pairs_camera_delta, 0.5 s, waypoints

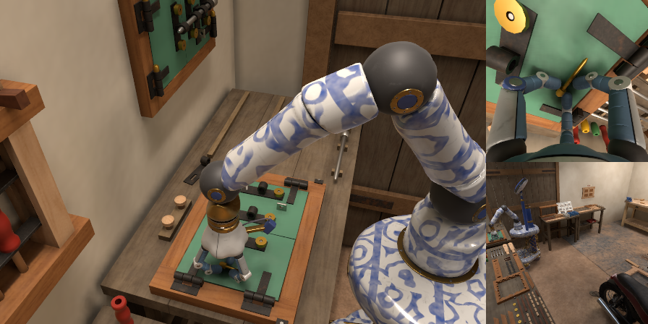R -33 228 867, 2 77 64, -31 61 -73, 21, tips 0 -19 133, 16 9 132, -16 9 132. Base. Camera 1557, -1 -77 -64

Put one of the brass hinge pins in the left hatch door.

position x=+0 y=+0 z=+0 rotation rx=+0.0 ry=+0.1 rz=+0.1 grip=-7 thumb thumb_x=+0 thumb_y=+1 thumb_z=+0 index index_x=-8 index_y=-5 index_z=+0 middle middle_x=+1 middle_y=-1 middle_z=+0 | base forward=+0 left=+0 turn_left=+0.0
